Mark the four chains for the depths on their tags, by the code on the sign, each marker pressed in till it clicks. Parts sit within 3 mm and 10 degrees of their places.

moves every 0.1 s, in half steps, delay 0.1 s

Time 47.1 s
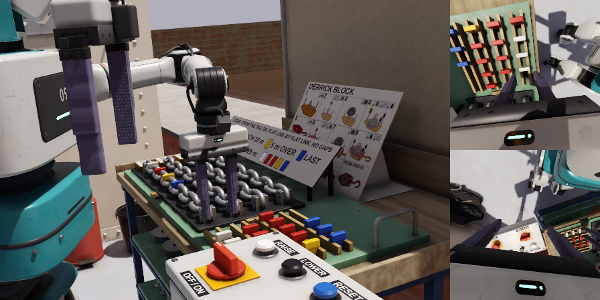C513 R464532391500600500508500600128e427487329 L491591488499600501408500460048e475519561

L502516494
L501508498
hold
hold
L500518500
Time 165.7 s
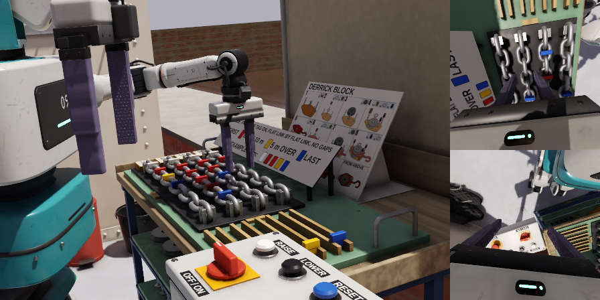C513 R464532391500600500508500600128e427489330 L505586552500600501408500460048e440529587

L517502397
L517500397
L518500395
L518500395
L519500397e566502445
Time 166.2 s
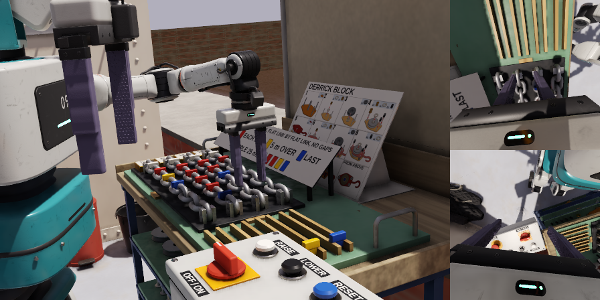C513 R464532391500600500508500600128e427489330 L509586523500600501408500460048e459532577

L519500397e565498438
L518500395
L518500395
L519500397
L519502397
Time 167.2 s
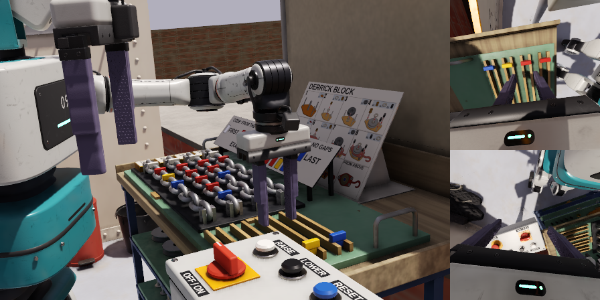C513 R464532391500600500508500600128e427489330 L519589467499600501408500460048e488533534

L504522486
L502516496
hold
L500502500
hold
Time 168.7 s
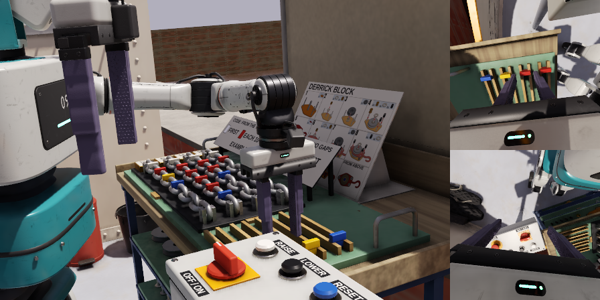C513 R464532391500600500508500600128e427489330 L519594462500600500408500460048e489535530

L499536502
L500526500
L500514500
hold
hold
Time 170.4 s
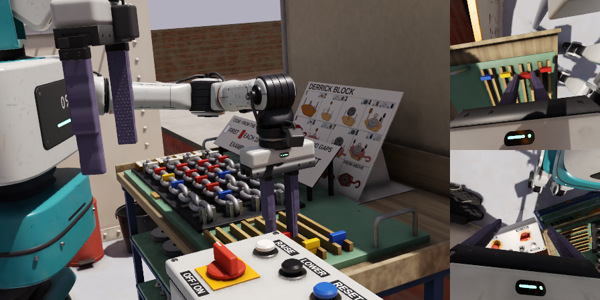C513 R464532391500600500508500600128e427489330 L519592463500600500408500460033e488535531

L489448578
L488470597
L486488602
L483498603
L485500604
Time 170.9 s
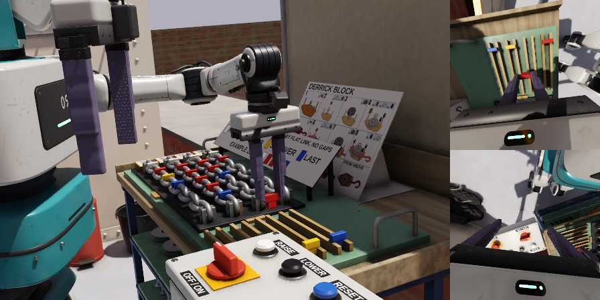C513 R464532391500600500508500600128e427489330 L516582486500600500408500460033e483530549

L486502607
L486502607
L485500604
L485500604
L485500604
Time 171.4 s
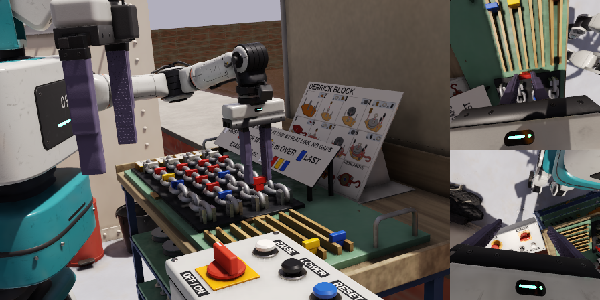C513 R464532391500600500508500600128e427489330 L512582516500600500408500460033e467531570

L487500605
L487500605
L485500604
L485500604
L487500605
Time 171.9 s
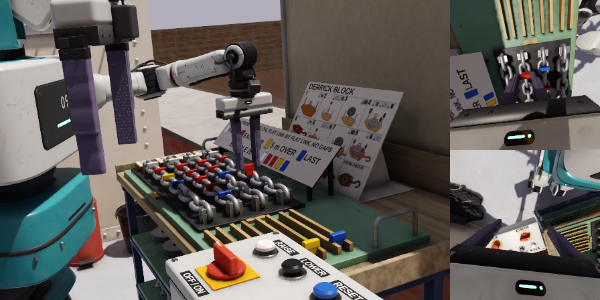C513 R464532391500600500508500600128e427489330 L508582545500600500408500460033e448529584

L487500605
L485500604
L485500604
L487500605
L487500605
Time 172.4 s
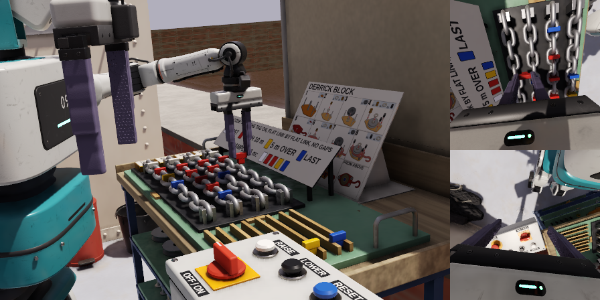C513 R464532391500600500508500600128e427489330 L505582574500600500408500460033e433527589

L485502604
L486508596
L488514586
L493516560
L496518535
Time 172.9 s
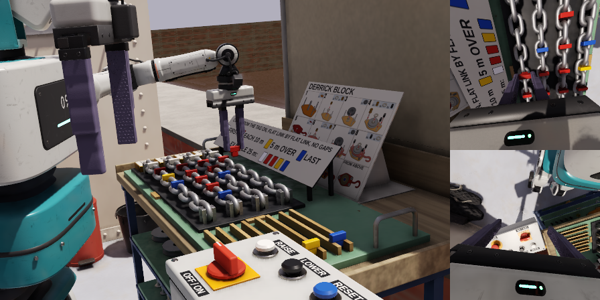C513 R464532391500600500508500600128e427489330 L501584600500600499408500460033e428526591

L498516516
L500512506
hold
hold
hold
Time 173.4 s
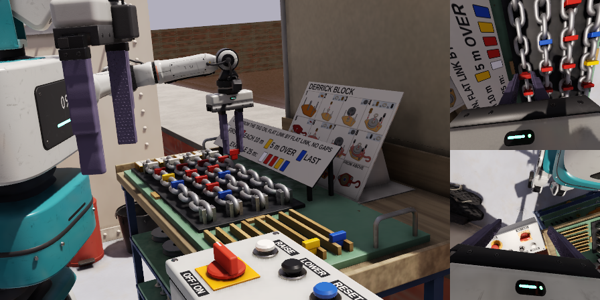C513 R464532391500600500508500600128e427489330 L501587604500600500408500460033e427527591

hold
L500514500
L499528502
L499534502
L498536499
L500536500
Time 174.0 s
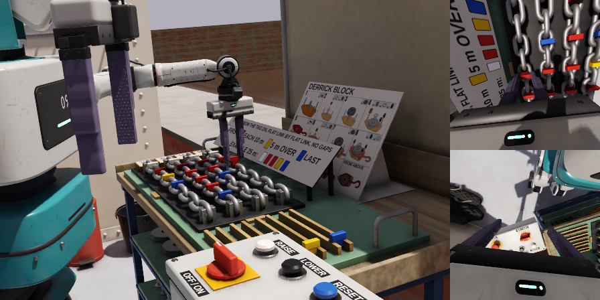C513 R464532391500600500508500600128e427489330 L501593604500600500408500460033e427527591

L500536500
L500534500
L499538502
L499520502
L499502502
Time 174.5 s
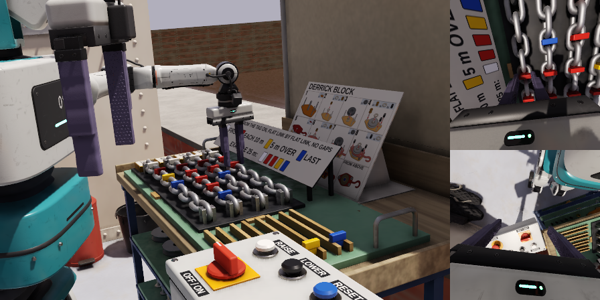C513 R463532390500600500508500600128e427489330 L501596604501600500408501460033e427527591

L500496500
hold
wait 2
L500500500500500500500
hold
hold
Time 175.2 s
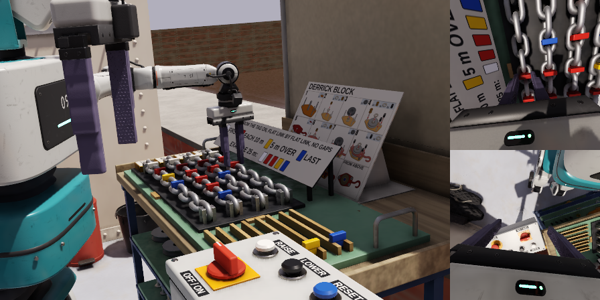C513 R464532391500600500508500600128e427489330 L501596604500600500408501460033e427527591

hold
L500500500500500500515
hold
hold
hold
hold
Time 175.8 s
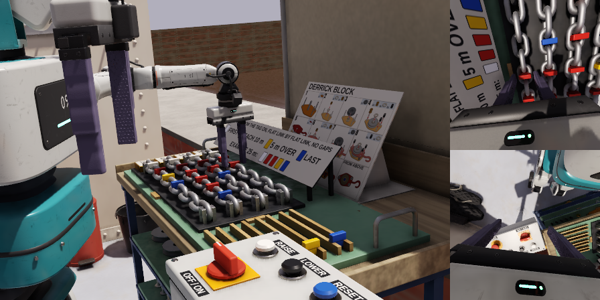C513 R464532391500600500508500600128e427489330 L501596604500600500408500460048e427527591

L501486498
L500470496
L502460475
L503458445
L504470417
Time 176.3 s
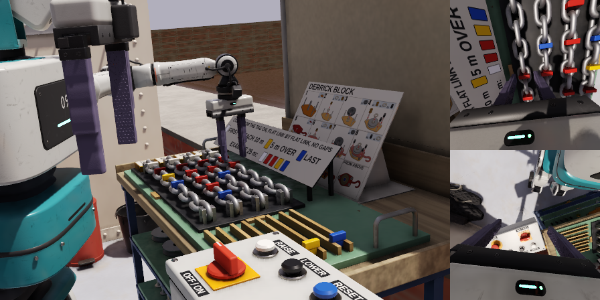C513 R464532391500600500508500600128e427489330 L501590600500600500408501460048e426527591

L502484401
L504494396
L504500396
L504502396
L502500395
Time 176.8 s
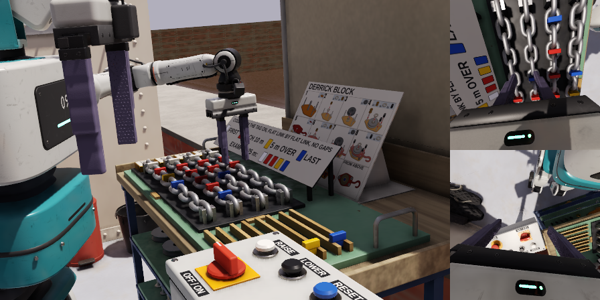C513 R464532391500600500508500600128e427489330 L502586572500600501408501460048e429527590

L502500395497500501500
L504500396
L504500396
L504500396e559510477
L504500396
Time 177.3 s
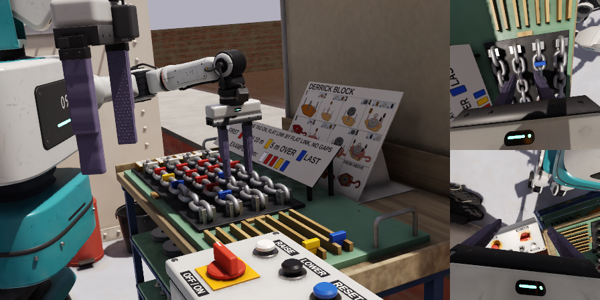C513 R464532391500600500508500600128e427489330 L503586543500600501408500460048e441531587

L504500396
L504502396
L504500396
L504500396
L504500396
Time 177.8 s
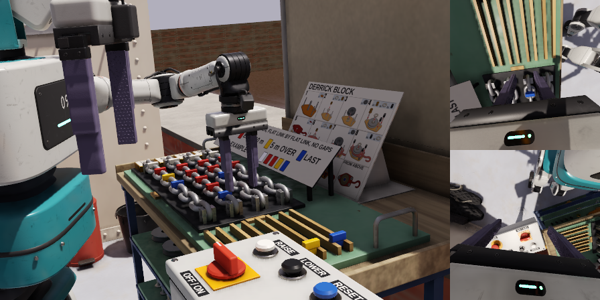C513 R464532391500600500508500600128e427489330 L503586514500600500408500460048e460535576

L505500394e565498436
L502500395e563478431
L504500396
L504500396
L504502396
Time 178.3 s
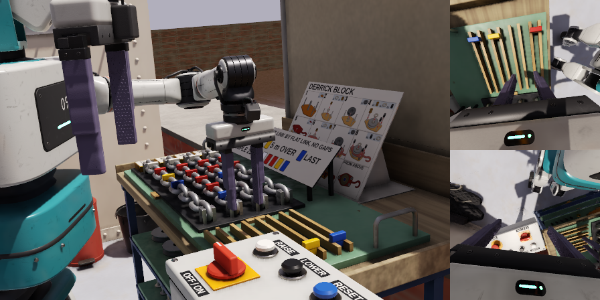C513 R464532391500600500508500600128e427489330 L504586485500600501409500460048e478534556

L503504398
L503512404
L503522415
L503526441
L500526468
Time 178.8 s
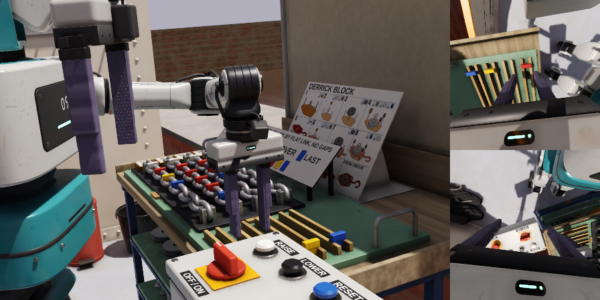C513 R464532391500600500508500600128e427489330 L505590459500600501408500460048e488535532

L501522487
L502516496
L501508498
L500502500
hold
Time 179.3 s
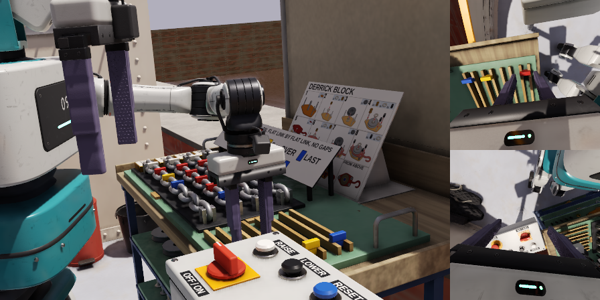C513 R464532391500600500508500600128e427489330 L505594456500600500408500460048e489537528

hold
L500518500
L500534500
L500536500
L500526500
L500514500
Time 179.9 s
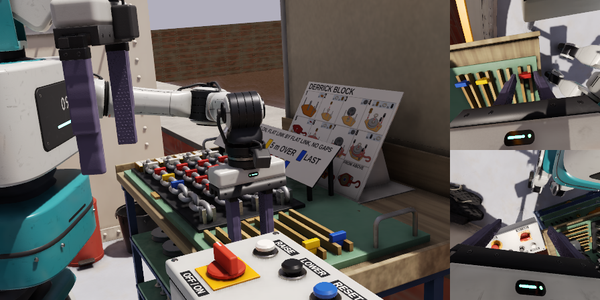C513 R464532391500600500508500600128e427489330 L505601456500600500408500460048e488540529

L500504500
hold
L500500500500500500460
L500500500500500500460
L500500500500500500460
L500500500500500500467
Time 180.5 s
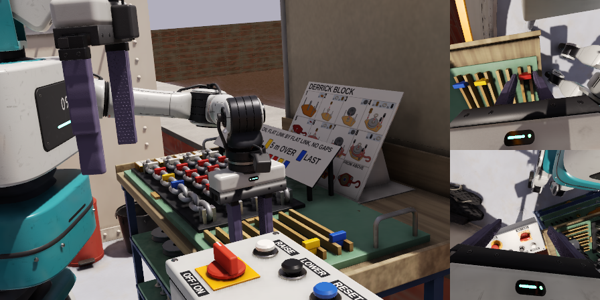C513 R464532391500600500508500600128e427489330 L505602456500600500408500460033e488541529

L500498500
L500484500
L500466500
L500442504
L500424515
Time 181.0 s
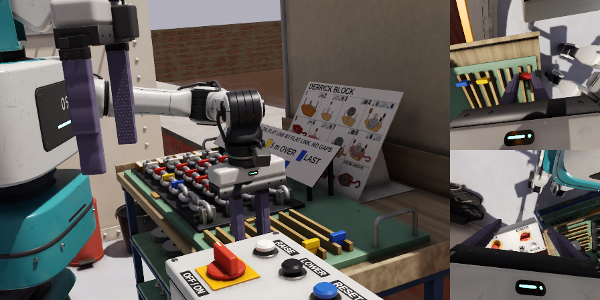C513 R464532391500600500508500600128e427489330 L505598456500600500408500460033e488539529

L502428546e495442543
L501446576e484448569
L501470596
L502490605
L502498605
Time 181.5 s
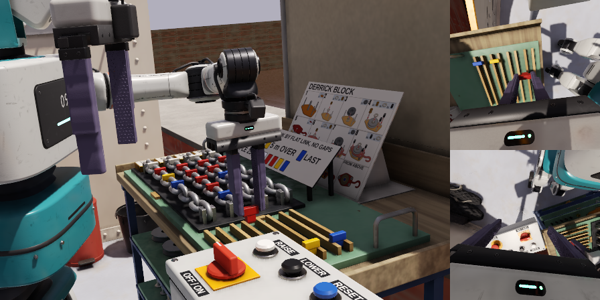C513 R464532391500600500508500600128e427489330 L505582471501600500408500460033e485528543

L502500605
L501500607
L501500607
L502502605
L502502605
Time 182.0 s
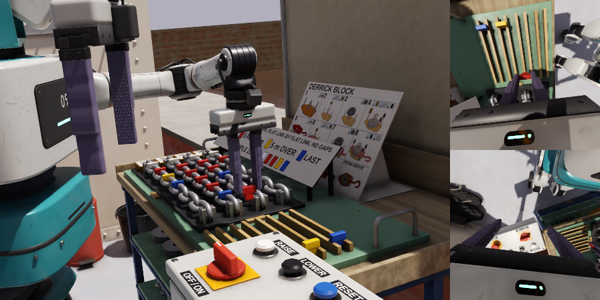C513 R464532391500600500508500600128e427489330 L506582501500600499408500460033e471529566

L502500605
L504498606
L504500606
L502500605
L502500605
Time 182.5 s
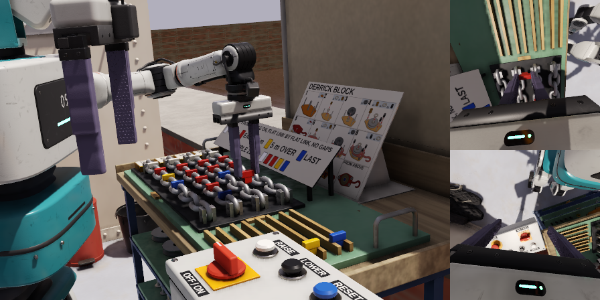C513 R464532391500600500508500600128e427489330 L507582530500600499408500460033e453529581

L502500605
L501500607
L504500606
L504500606
L503502603
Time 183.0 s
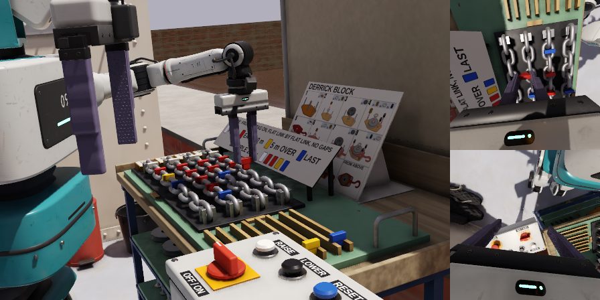C513 R464532391500600500508500600128e427489330 L508582559500600499408500460033e439527587

L501508596
L502514585
L501518561
L501518535
L502514516
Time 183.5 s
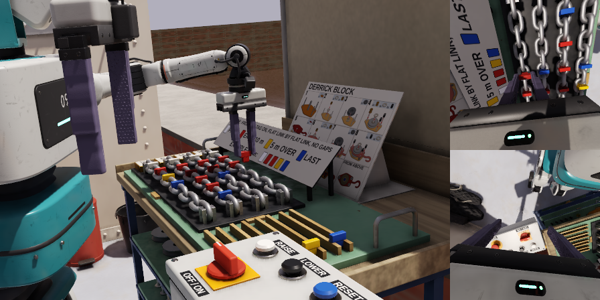C513 R464532391500600500508500600128e427489330 L509585583500600499408500460033e435527589

L500512506
hold
hold
hold
hold
L501514498
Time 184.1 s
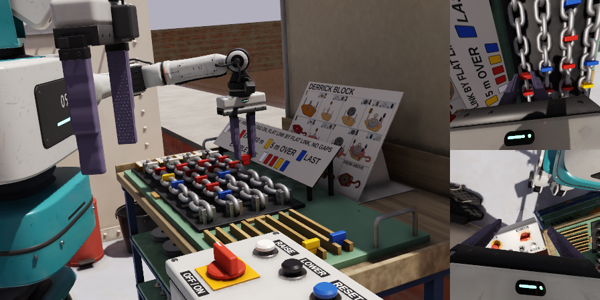C513 R464532391500600500508500600128e427489330 L509587586500600500408500460033e434527589

L501528498
L500534500
L500534500
L500536500
L500538500
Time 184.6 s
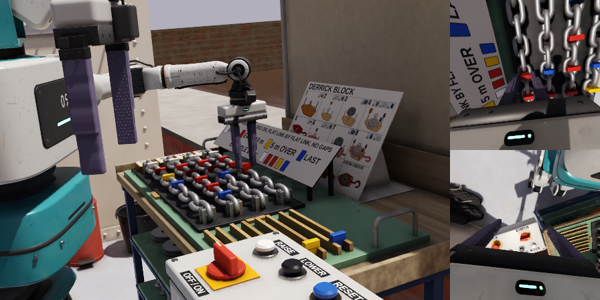C513 R464532391500600500508500600128e427489330 L509594586500600500408500460033e434528589

L502534501
L501536503
L502520501
L500500500
L500496500
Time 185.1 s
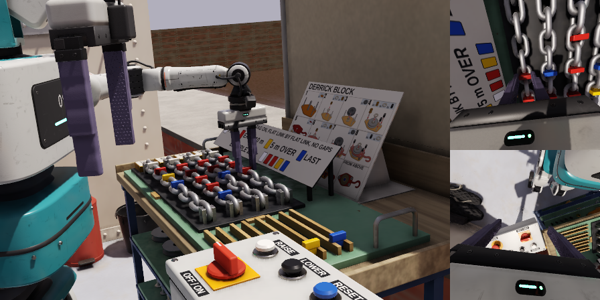C513 R463533391500600500508500600128e427489330 L509596586500600500409500460033e434529589

hold
hold
hold
L500500500
hold
hold
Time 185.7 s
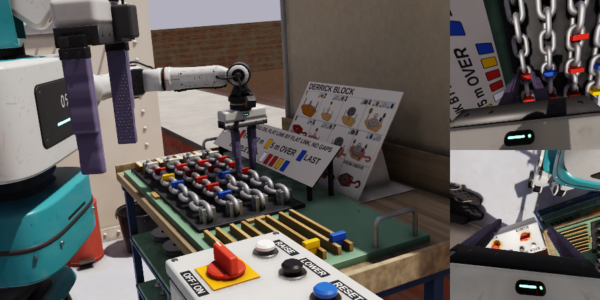C513 R464532391500600500508500600128e427489330 L509596586500600500408500460033e434529589

hold
L500500500500500500515
hold
hold
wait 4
L501486498
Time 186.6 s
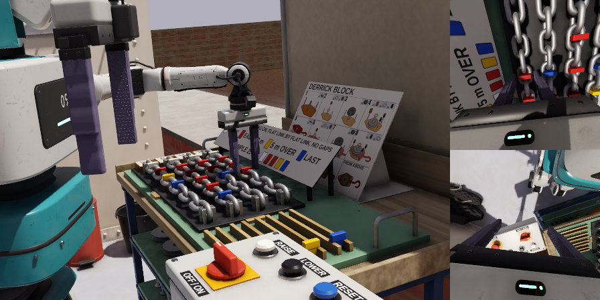C513 R464532391500600500508500600128e427489330 L509596586500600500408500460048e434529589

L502468496
L508458471
L514458439
L519472413
L522486399
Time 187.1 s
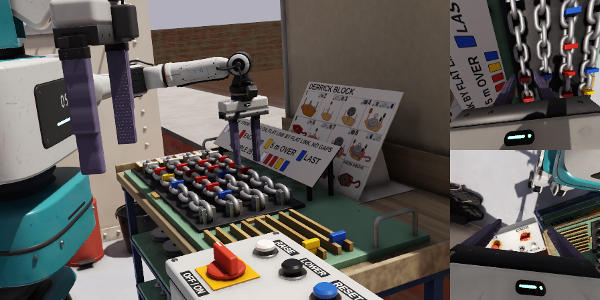C513 R464532391500600500508500600128e427489330 L510588579500600500409500460048e436528588

L525496393
L523500393
L523500393
L523500393
L523500393e564502461
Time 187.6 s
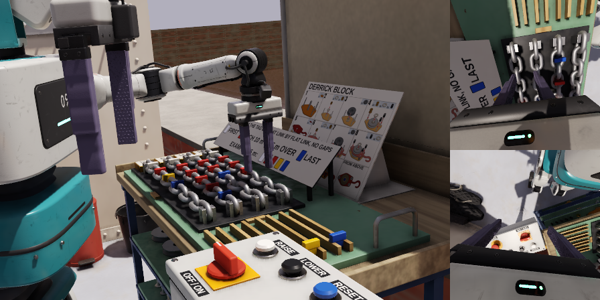C513 R464532391500600500508500600128e427489330 L516586550500600500409500460048e450531582

L525500393e563500457
L525500393e565508449
L522502394
L522502394
L523500393
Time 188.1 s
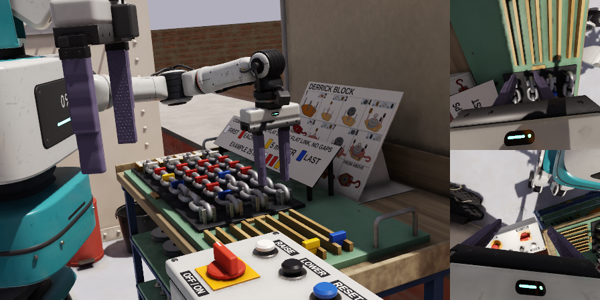C513 R464532391500600500508500600128e427489330 L523587520500600500409500460048e468533569

L525498393
L525500393
L523502393
L522504394
L522510401
